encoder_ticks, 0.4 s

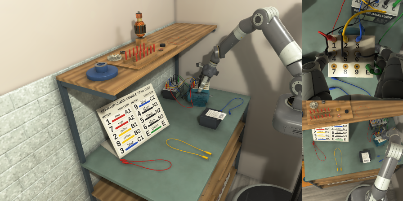R joints 31 42 0 94 20 36 13, 668 -279 144, 37 9 -93, 21 -98 -1, 124, tips 0 -78 176, 30 69 178, 0 70 179, -30 70 179. Torso joints 849. Base. Camera 163 1199 910, 47 -73 -49, -86 -51 -6
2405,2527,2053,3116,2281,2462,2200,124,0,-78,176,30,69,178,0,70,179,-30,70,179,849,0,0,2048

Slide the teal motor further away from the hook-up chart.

2423,2529,2023,3106,2296,2459,2237,109,0,-41,177,30,54,179,0,53,180,-30,53,180,849,0,0,2047
